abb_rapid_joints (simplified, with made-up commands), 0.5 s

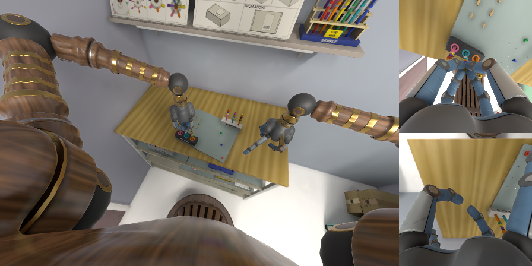R joints 66 88 -102 131 80 -82 29, 508 -276 991, 0 0 -100, 79 61 0, 21, tips 0 -20 163, 146 0 157, 0 20 162, -146 0 158. L joints 48 103 -110 128 88 -66 -135, 524 183 999, 0 1 -100, 84 -55 -1, 7, tips 0 13 177, 13 0 177, -1 -14 178, -14 1 177. Torso joints 388. Base. Camera 105 13 1618, 53 11 -84, 19 -98 0
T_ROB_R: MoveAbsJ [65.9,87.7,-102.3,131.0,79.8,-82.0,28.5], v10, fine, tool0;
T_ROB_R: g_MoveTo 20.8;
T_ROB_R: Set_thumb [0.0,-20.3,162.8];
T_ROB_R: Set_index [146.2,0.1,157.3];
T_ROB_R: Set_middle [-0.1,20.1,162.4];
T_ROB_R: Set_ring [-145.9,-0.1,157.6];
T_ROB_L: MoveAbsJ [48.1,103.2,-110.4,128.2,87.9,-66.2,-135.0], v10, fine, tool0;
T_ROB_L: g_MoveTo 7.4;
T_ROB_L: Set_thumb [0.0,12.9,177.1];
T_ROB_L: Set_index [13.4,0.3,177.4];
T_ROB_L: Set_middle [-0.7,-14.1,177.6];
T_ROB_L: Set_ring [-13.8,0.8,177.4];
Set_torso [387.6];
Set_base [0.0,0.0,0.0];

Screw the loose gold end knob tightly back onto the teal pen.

T_ROB_R: MoveAbsJ [65.9,87.8,-102.3,131.1,79.8,-82.0,28.5], v10, fine, tool0;
T_ROB_R: g_MoveTo 21.0;
T_ROB_R: Set_thumb [0.0,-19.9,162.7];
T_ROB_R: Set_index [146.6,0.1,157.6];
T_ROB_R: Set_middle [-0.2,20.2,162.3];
T_ROB_R: Set_ring [-146.0,-0.1,157.5];
T_ROB_L: MoveAbsJ [47.9,103.5,-110.5,128.3,88.1,-66.0,-143.7], v10, fine, tool0;
T_ROB_L: g_MoveTo 7.6;
T_ROB_L: Set_thumb [0.0,14.0,177.1];
T_ROB_L: Set_index [14.5,0.2,177.4];
T_ROB_L: Set_middle [-0.7,-15.3,177.8];
T_ROB_L: Set_ring [-15.0,0.8,177.6];
